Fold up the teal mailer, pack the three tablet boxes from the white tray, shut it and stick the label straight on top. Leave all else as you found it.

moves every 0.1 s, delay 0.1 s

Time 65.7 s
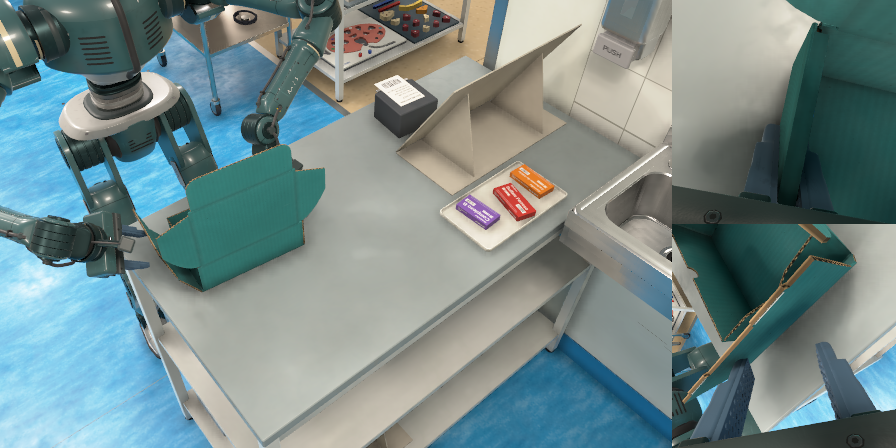C547 R406733453546573551498558419053e317707463 L470753486524590464416501446009e487671567

R525499513508549511500
R524499512504544515514
R524505511505536512500
R524512510508527504507
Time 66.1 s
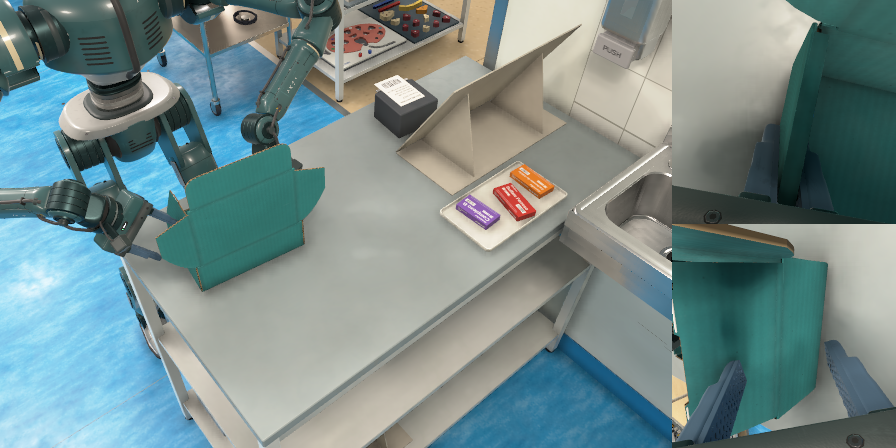C547 R415733458557579525444559441068e313707463 L470753486524590464415501447009e487671567

R521519509505517501500
R517521509497508504496
R511521506489505510500
R506522502482504516489
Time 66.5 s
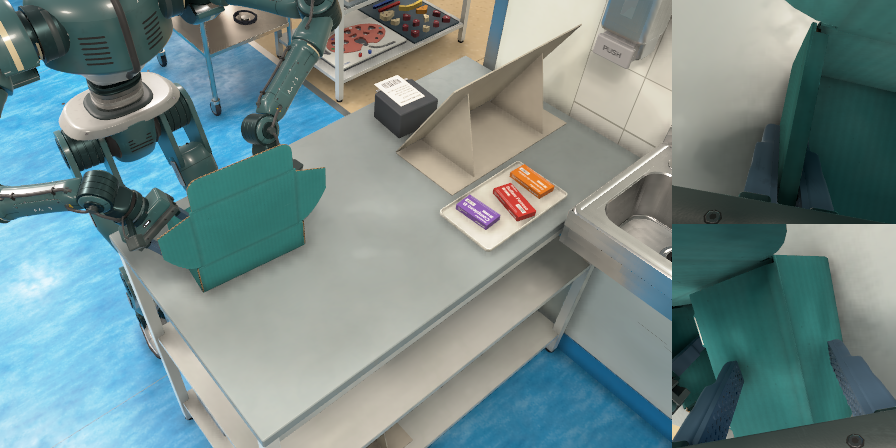C547 R424741462554583510428553455067e320711465 L470753486524590465416501446009e487671566

R502521497477504517500
R499520494475505515490
R499520493474504512500
R501518492473503510486
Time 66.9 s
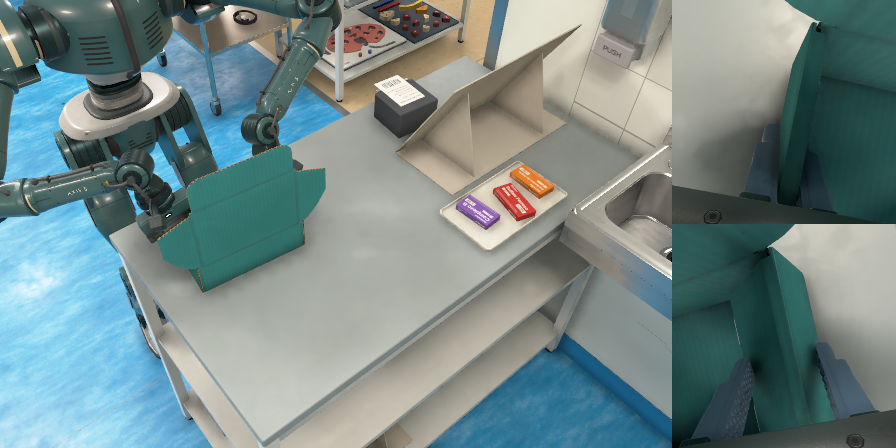C547 R424748461536591480417521448049e329711464 L470753486524591465416501446009e487671566

R499511492480502507500
R496504495490501504482
R493502495497500502500
R493502495500500501490
